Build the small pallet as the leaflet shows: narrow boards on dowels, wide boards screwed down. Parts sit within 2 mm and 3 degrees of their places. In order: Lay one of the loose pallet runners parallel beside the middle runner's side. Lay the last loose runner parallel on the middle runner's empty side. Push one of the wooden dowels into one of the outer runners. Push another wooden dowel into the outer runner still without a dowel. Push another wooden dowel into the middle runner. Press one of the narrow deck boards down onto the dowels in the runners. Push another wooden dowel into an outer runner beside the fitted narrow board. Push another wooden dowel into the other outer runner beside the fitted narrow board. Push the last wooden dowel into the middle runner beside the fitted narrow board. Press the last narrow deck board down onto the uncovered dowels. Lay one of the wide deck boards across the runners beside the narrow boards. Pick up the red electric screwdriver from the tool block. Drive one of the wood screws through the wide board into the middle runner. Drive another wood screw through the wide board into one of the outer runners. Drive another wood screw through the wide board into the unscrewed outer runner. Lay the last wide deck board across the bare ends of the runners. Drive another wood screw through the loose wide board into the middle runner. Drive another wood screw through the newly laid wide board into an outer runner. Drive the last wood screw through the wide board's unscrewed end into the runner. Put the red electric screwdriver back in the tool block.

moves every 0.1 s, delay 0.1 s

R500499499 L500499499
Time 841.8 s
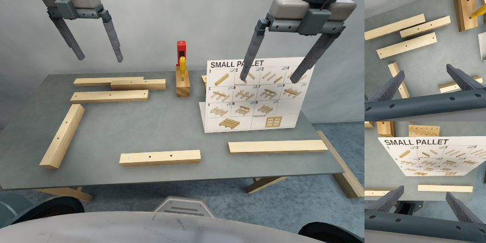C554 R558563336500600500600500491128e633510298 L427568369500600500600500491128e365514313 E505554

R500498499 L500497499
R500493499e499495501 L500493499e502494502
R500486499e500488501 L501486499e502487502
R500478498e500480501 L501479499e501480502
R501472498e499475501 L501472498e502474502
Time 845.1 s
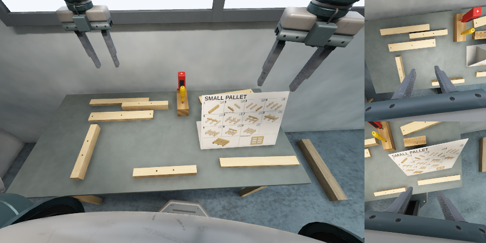C554 R567569334500600500596500471076e639513293 L428579374500600499599500512046e366517316 E505554

R535520489500524500500 L505543520501476500500
R535520489500524500500 L505544520501476500500e512514516
R535521489500524500500 L504544520501476500500
R535521490500524500500 L505544520501476500500
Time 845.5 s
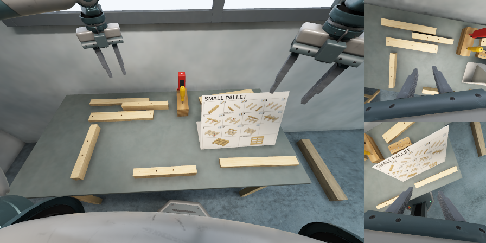C554 R578576331500600500585500447076e647518284 L430593381500600500592500538044e369522321 E505554

R535521490500525500500 L505543520501476500500
R535520490500525500500 L505543521501476500500
R535520489500524499500 L504544520500476500500
R535520489500524499500e515517471 L504544520500476500500e518519518
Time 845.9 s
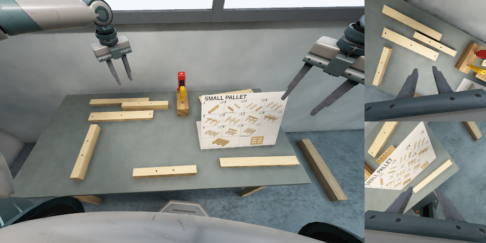C554 R589583328499600500567500425076e653525274 L431607388500600500579500561044e373528326 E505554

R535521489500524499500e514516471 L504543520501476500500e519520518
R535521490500524500500 L504543521501476500500e519521517
R535521489500524500500 L504543520501476500500e520522517
R535521490500524500500 L505544521501476500500e521523516
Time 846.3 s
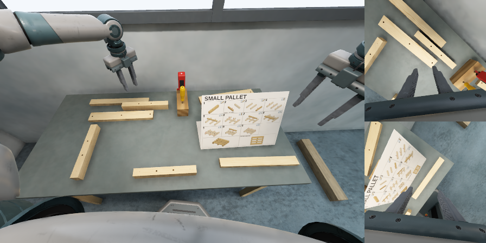C554 R601590325499600500544500410076e658531264 L433622395500600500559501580044e378534331 E505554

R534520490500524500500 L504544521501476500500e522525516
R534520490500524499500 L504544521501476500500e524525516
R534520489500524499500 L504544521501476500500
R535521489500524499500 L504543520501476500500
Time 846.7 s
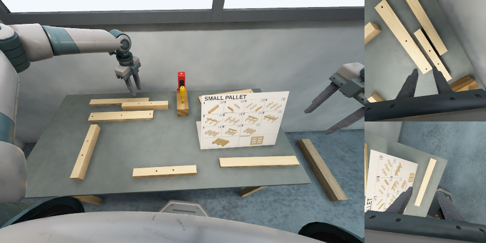C554 R612597322499600500518500402076e662537254 L434637402500600500536501593044e385541336 E505554

R535520490501524500500 L504543520501476500500
R535521490500524500500 L504543520501476500500
R534520490500525500500 L504540518501478500500
R534520490500525499500 L504534516501481500500
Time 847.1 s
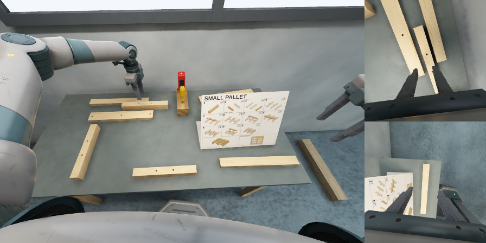C554 R622603319499600500495500400076e664543245 L435649408500600499512501599044e393551341 E505554

R534520490500524499500 L502522510501488500500
R534520489500523499500 L500511505
R531518490500522499500
R526516491500519500500
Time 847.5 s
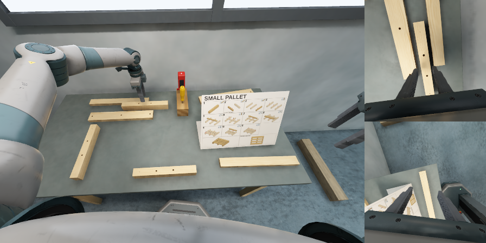C554 R633610316499600500468500405076e664547237 L436658412500600500496500600044e399557343 E505554

R517510494501513500500
hold
hold
hold
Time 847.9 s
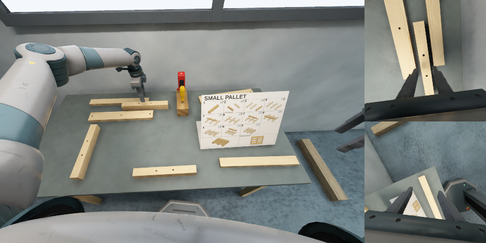C554 R640614314499600500452500412076e664549232 L436658413500600500496500600044e399558343 E505554

R499498499500500499500
hold
hold
hold
